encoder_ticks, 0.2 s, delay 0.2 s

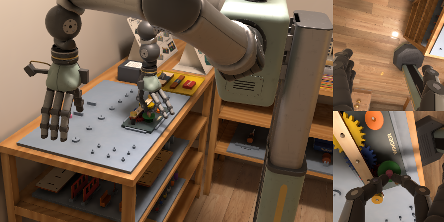R joints 95 50 -117 124 -68 -8 4, 393 -229 78, -3 2 -100, -92 39 3, 3, tips 0 -8 143, 23 97 133, 0 12 145, -23 100 132. L joints 152 58 -143 114 -82 27 -137, 445 394 326, 0 0 -100, 0 -100 0, 126, tips 0 76 145, 23 -74 147, 0 -74 147, -23 -74 147. Torso joints 793. Base. Camera 48 1259 806, 16 -89 -43, -98 -21 6
3127,2617,713,3455,1280,1954,2088,3,0,-8,143,23,97,133,0,12,145,-23,100,132,3772,2710,416,3340,1117,2352,489,126,0,76,145,23,-74,147,0,-74,147,-23,-74,147,793,0,0,2048

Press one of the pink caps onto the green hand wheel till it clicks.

3104,2609,702,3433,1297,1938,2071,0,0,-6,142,23,97,133,0,2,143,-23,99,132,3768,2702,418,3333,1118,2356,488,126,0,76,145,23,-74,147,0,-74,147,-23,-74,147,791,0,0,2048
